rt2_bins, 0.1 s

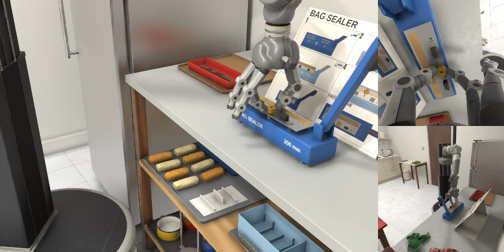R 745 -174 92, 0 0 -100, -96 -28 0, 18, tips 0 -21 175, 30 99 175, 0 21 177, -30 96 175. Base. Camera 666 -1195 547, -11 88 -46, 99 12 -1

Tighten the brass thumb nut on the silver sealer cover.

0 128 128 128 128 129 124 250 128 128 128 128 128 128 128 128 128 128 128 128 128 128 128
